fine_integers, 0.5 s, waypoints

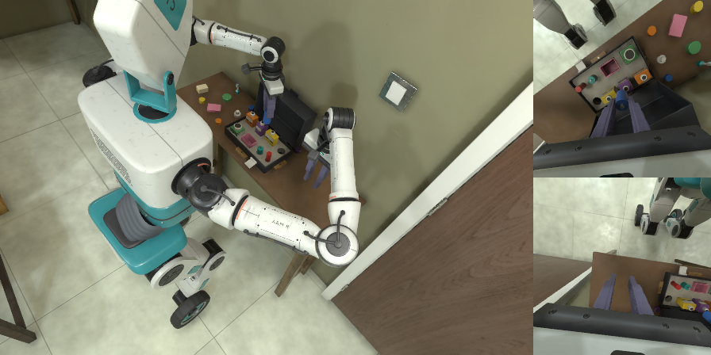R 368 -334 197, 0 0 -100, 4 100 0, 30. L 505 -9 155, 8 -4 -100, 46 89 0, 29. Base. Camera -204 -559 980, 48 33 -81, 71 -69 14
36814,-33388,19732,670,31398,-18,2956,50506,-885,15503,7137,29643,-312,2860,0,0,0

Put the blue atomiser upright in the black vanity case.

36807,-33381,19734,669,31408,0,2956,49638,-10738,12686,8551,29245,-489,27,-1,1,-1
